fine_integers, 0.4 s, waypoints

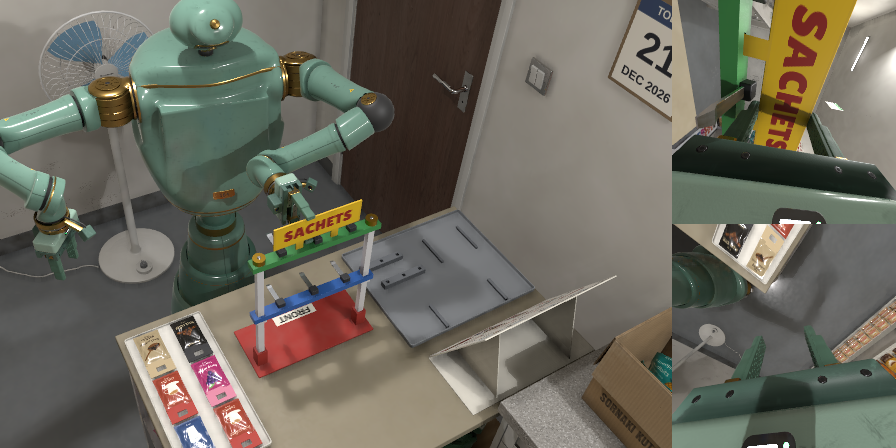R 399 -411 352, 1 0 -100, 87 -49 0, 55. L 526 104 441, 98 17 -4, 4 1 100, 66. Base. Camera 1556 -291 1543, -65 29 -70, 35 94 7
39887,-41071,35186,27140,15793,102,5499,52550,10370,44069,11478,13652,13139,6589,0,0,0

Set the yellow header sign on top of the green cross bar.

39853,-41054,35124,27195,15825,105,5499,52550,10370,43469,11359,13568,13183,5601,4,-20,2
